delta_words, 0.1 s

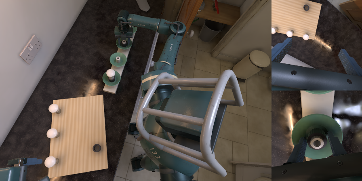R -24 821 698, 1 100 2, 100 -1 0, 50. L -211 427 -80, 0 100 0, 13 0 -99, 110. Base. Camera 903, 6 92 39, 100 -7 0

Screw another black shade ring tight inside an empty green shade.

R right 0 ccw 27 tipright 1 L right 0 B500500500
